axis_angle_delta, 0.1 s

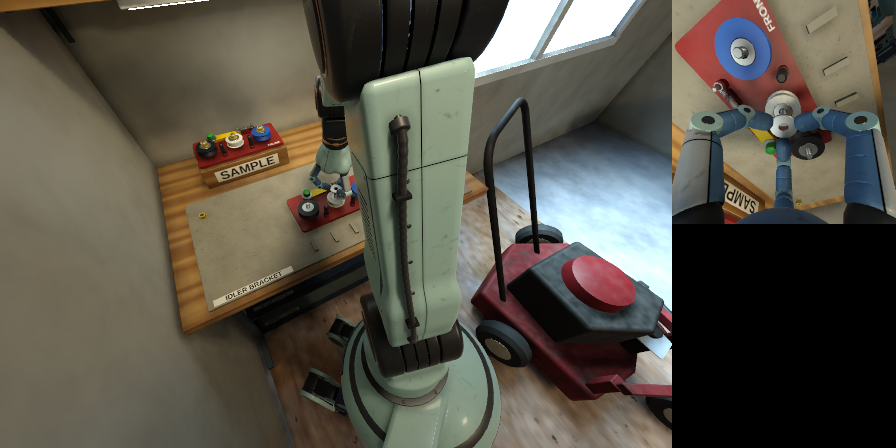R 224 -291 82, 0 0 -100, 10 99 0, 26, tips 0 -22 132, 18 11 131, -18 10 131. Base. Camera 10 144 574, 27 -54 -80, -90 -44 0

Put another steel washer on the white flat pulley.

position: 0.0 0.0 -0.4; gripper: 1.1; thumb: 0.0 0.3 -0.2; index: -0.5 -0.3 -0.3; middle: 0.4 -0.2 -0.3
base: 0.0 0.0 0.0
